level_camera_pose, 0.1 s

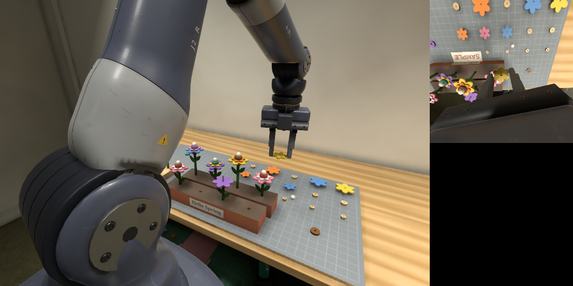R 172 247 512, 0 100 0, 96 0 -28, 35. Base. Camera 421, -1 39 92, 100 1 0
R543562378500600500596500472035 B500500500

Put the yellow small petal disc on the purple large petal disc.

R531558376499600499596501472029
